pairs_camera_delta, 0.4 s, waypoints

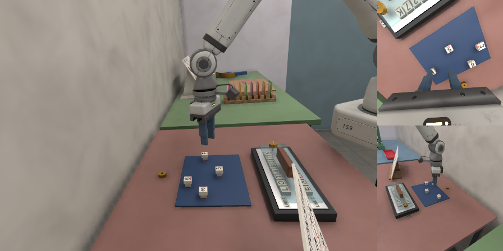R 59 38 675, 9 93 37, -50 36 -79, 38. Base. Camera 397, -9 -93 -37

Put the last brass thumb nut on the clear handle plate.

position x=-62 y=+9 z=-7 rotation rx=-3.9 ry=-38.2 rz=-15.0
